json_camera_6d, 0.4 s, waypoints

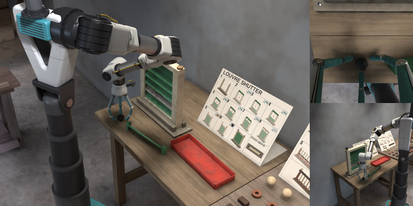R -175 70 1999, -1 83 56, 9 56 -82, 51, tips 0 -32 199, 28 16 199, -28 16 199. Base. Camera 1206, 0 -83 -56
{"arm": {"position": [-0.175, 0.070, 1.999], "rotation": [0.996, -0.046, 0.078, 0.090, 0.559, -0.824], "gripper": 0.051, "thumb": [0.000, -0.032, 0.199], "index": [0.028, 0.016, 0.199], "middle": [-0.028, 0.016, 0.199]}, "base": [0.000, 0.000, 0.000]}

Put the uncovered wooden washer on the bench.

{"arm": {"position": [-0.164, 0.023, 1.961], "rotation": [0.997, -0.042, 0.059, 0.072, 0.560, -0.825], "gripper": 0.037, "thumb": [0.000, -0.024, 0.198], "index": [0.017, 0.010, 0.197], "middle": [-0.017, 0.010, 0.197]}, "base": [0.000, 0.000, 0.000]}
